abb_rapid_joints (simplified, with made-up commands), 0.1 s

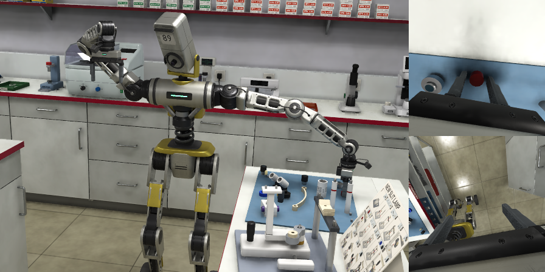R joints -5 131 43 104 -39 105 -140, 301 -269 483, 0 0 -100, 0 -100 0, 110. L joints 57 86 -124 31 -27 59 8, 143 766 24, 0 0 -100, 99 -15 0, 46. Torso joints 422. Base. Camera 2252 471 846, -95 -15 -28, -17 98 4
T_ROB_R: MoveAbsJ [-5.2,131.5,42.9,104.4,-39.1,105.2,-139.7], v10, fine, tool0;
T_ROB_R: g_MoveTo 110.0;
T_ROB_L: MoveAbsJ [56.9,85.7,-124.4,31.2,-26.7,59.0,8.2], v10, fine, tool0;
T_ROB_L: g_MoveTo 45.8;
Set_torso [421.9];
Set_base [0.0,0.0,0.0];

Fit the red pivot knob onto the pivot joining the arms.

T_ROB_L: MoveAbsJ [57.1,85.9,-124.3,31.6,-27.1,58.9,8.9], v20, fine, tool0;
T_ROB_L: g_MoveTo 5.8;
Set_base [0.1,0.0,0.0];
